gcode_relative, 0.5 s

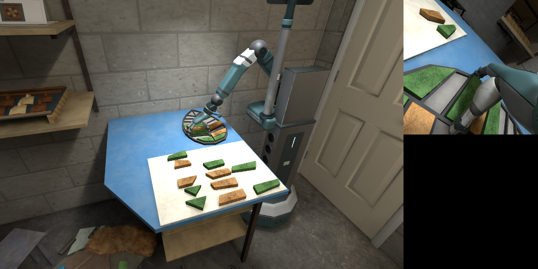R 56 574 24, 1 3 -100, 1 100 3, 96, tips 15 -23 118, 22 110 122, 4 114 123. Base. Camera -973 914 711, 79 -28 -54, -32 -95 2

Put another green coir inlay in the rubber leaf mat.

M100 (thumb) 2.1 -5.9 -3.4
M100 (index) -0.3 12.1 -7.2
M100 (middle) 0.0 8.8 -6.6
